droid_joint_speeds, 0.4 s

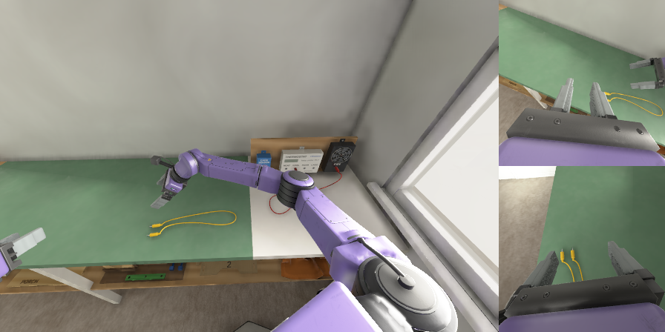R joints 75 19 104 69 78 58 -47, 650 59 157, 28 69 -67, 95 -32 7, 94. L joints 107 95 81 133 47 54 25, 527 317 281, 84 -17 -52, -20 -98 0, 34. Torso joints 735. Base. Head -29 41. Camera 124 -40 659, 66 -36 -66, -48 -88 0

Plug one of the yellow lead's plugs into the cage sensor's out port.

[-0.21, -0.23, 0.13, -0.15, -0.20, -0.01, 0.05, 0.00, 0.00, 0.00, 0.00, 0.00, 0.01, 0.01, -0.01, 0.64, -0.003, 0.000, 0.000, 0.000, 0.00, 0.00]
